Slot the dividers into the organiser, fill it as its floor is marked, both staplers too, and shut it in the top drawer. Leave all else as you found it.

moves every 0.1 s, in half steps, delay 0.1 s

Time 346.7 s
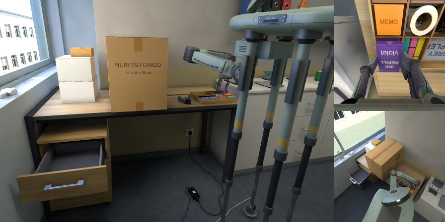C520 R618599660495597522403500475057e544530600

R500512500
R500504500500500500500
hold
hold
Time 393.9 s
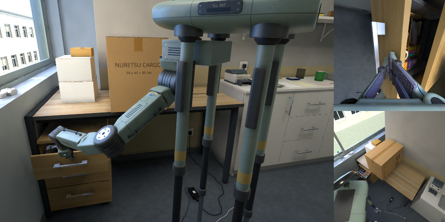C520 R369668506486582555479443580000e451599423

R480498585
R484498566
R489498551
R491500534
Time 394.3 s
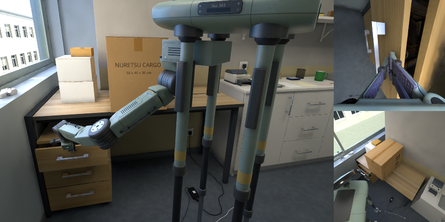C520 R365668523486582555479443580000e443597435

R493500530
R493500527
R494500528
R493500527
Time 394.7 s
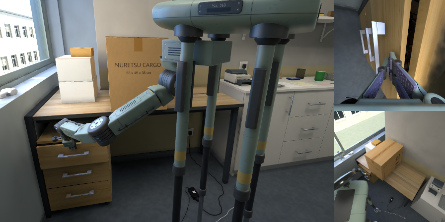C520 R363668529486582555479443579000e440597440

R494500525
R497500514
hold
hold
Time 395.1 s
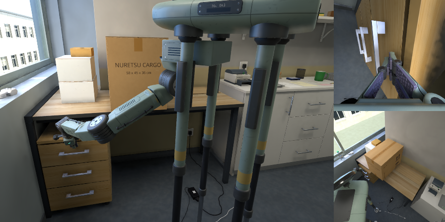C520 R362668534486582556479443579000e439597444

R500500500
R499500501
R499500504
R497500506
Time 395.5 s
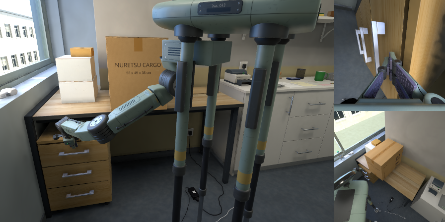C520 R362668535485582556480443579000e439597444

hold
hold
R506498480
R511494455500500500540e514498458
R516484436500500500540e520492441
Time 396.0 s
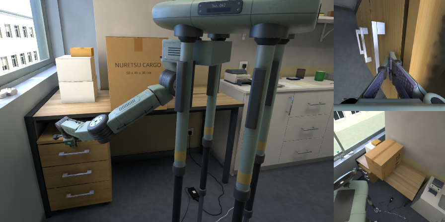C520 R362668533485582555480443579000e439597443

R517468432500500500540
R518458428500500500540
R518456428501502499540
R518454428500502497540
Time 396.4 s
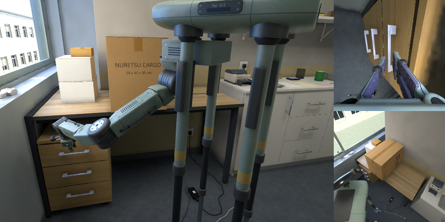C520 R366662519485582555480443579021e445595429

R518454431499500499540
R516462442500500500540e524482453
R511472458501502499540
R506486477500502497540
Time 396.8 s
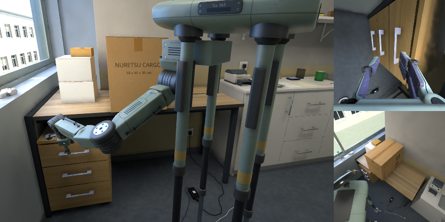C520 R370652505485582556480442579057e451592417

R501496493499500499540
R500500500500500500540
R500500500500500500537
hold
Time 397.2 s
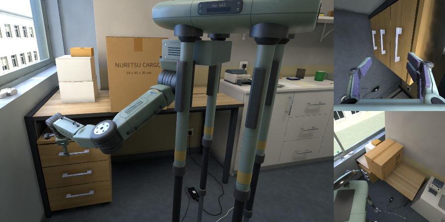C520 R371650502486582556480442579092e453591415

hold
hold
hold
hold
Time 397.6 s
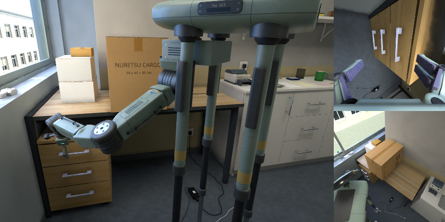C520 R371651502486582556480443579120e452591415

hold
hold
hold
hold
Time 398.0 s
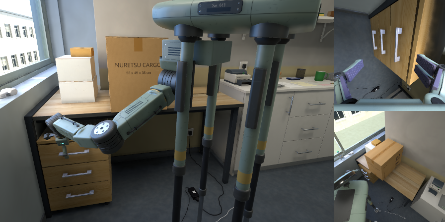C520 R370651502486582556479443579120e452591415

hold
hold
hold
hold
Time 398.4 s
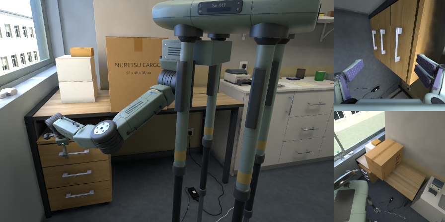C520 R370651502486582556479443579120e452591415

done
